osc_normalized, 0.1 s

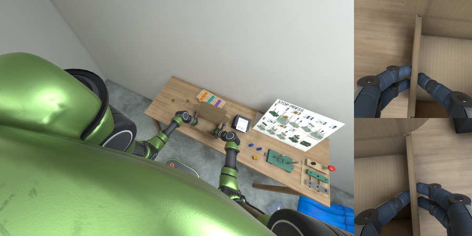R 523 -104 58, 42 1 -91, 2 -100 0, 4, tips 0 -10 145, 12 12 146, -12 11 146. L 519 106 58, 42 1 -91, 2 -100 0, 4, tips 0 12 144, 12 -9 146, -12 -9 146. Base. Camera 87 30 981, 38 21 -90, 48 -88 0

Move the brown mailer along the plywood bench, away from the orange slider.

[0.002, 0.005, 0.033, 0.000, 0.000, 0.000, 1.00, 0.000, 0.000, 0.000, 0.000, 0.000, 0.000, 0.000, 0.000, 0.000, 0.002, 0.006, 0.033, 0.000, 0.000, 0.000, 1.00, 0.000, 0.000, 0.000, 0.000, 0.000, 0.000, 0.000, 0.000, 0.000, 0.000, 0.000, 0.000]
